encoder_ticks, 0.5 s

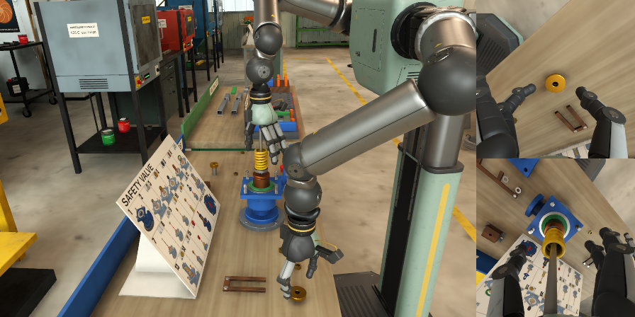R joints 111 -4 -117 96 -60 19 64, 454 75 1021, -1 0 -100, -58 81 0, 98, tips 0 -59 150, 23 76 146, 0 57 151, -23 75 146. L joints 84 68 -121 102 -54 -9 -18, 417 420 831, 0 0 -100, 76 65 -1, 66, tips 0 43 145, 23 -103 129, 0 -40 146, -23 -103 129. Torso joints 826. Base. Camera 586 1058 1434, -6 -91 -40, -100 8 -4
3314,2000,720,3140,1367,2259,2782,98,0,-59,150,23,76,146,0,57,151,-23,75,146,3005,2817,670,3208,1431,1943,1847,66,0,43,145,23,-103,129,0,-40,146,-23,-103,129,826,0,0,2048

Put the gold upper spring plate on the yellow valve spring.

3315,2000,720,3140,1367,2259,2781,126,0,-76,145,23,74,147,0,74,147,-23,74,146,3005,2817,670,3208,1431,1943,1847,65,0,43,145,23,-102,129,0,-40,146,-23,-103,129,827,0,0,2048
